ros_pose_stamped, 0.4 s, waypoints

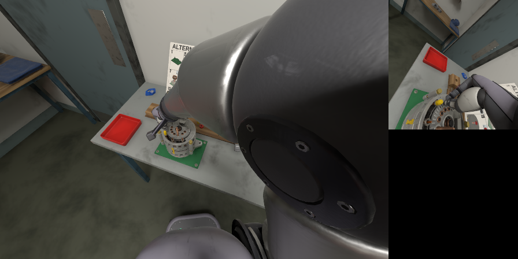R 434 74 208, 0 0 -100, 82 57 0, 0, tips 11 34 105, 14 42 105, 6 37 60, -9 34 53. Base. Head -6 54. Camera 123 -8 614, 58 -6 -81, -10 -100 0
pose: {position: {x: 0.4344, y: 0.0735, z: 0.2083}, orientation: {x: 0.463, y: 0.887, z: -0.002, w: 0.001}}
gripper: {position: 0.0000}
thumb: {thumb_x: 0.0115, thumb_y: 0.0339, thumb_z: 0.1048}
index: {index_x: 0.0143, index_y: 0.0425, index_z: 0.1053}
middle: {middle_x: 0.0055, middle_y: 0.0366, middle_z: 0.0601}
ring: {ring_x: -0.0087, ring_y: 0.0345, ring_z: 0.0530}
base: {forward: 0.0000, left: 0.0000, turn_left: 0.000}
head: {pan: -0.098, tilt: 0.949}

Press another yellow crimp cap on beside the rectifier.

pose: {position: {x: 0.4360, y: 0.0796, z: 0.2080}, orientation: {x: 0.453, y: 0.892, z: 0.003, w: 0.006}}
thumb: {thumb_x: 0.0125, thumb_y: 0.0377, thumb_z: 0.1034}
index: {index_x: 0.0146, index_y: 0.0406, index_z: 0.1047}
middle: {middle_x: 0.0050, middle_y: 0.0366, middle_z: 0.0595}
ring: {ring_x: -0.0087, ring_y: 0.0345, ring_z: 0.0520}
base: {forward: -0.0001, left: -0.0002, turn_left: 0.000}
